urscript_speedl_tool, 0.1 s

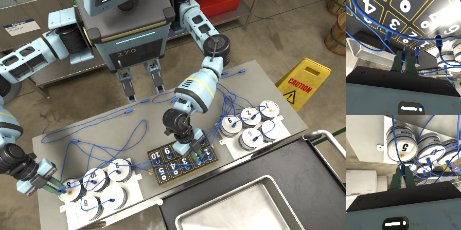R -422 755 70, 44 82 -35, 63 0 78, 12. L 88 761 188, 41 82 -40, 70 0 72, 12. Base. Camera 876, -1 90 44, 100 1 0

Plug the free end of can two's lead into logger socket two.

speedl(in_tool([0.026, 0.006, 0.054, 0.00, 0.00, 0.00]), a=5) # right
rq_move(255) # right
speedl(in_tool([0.022, 0.003, 0.057, 0.00, 0.00, 0.00]), a=5) # left
rq_move(255) # left
set_base([0.000, 0.000, 0.00])
